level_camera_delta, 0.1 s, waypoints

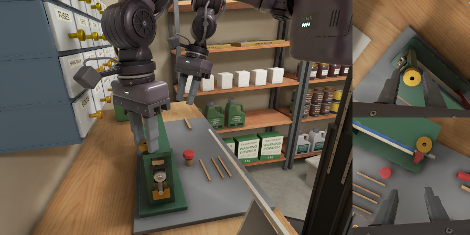R 15 174 576, -30 94 -17, -63 -6 78, 39. L -72 186 338, 0 100 0, -72 0 70, 33. Base. Camera 371, -2 38 93, 100 7 0

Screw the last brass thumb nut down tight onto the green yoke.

R499500500500500499500 L498501500500437500501 B500499500
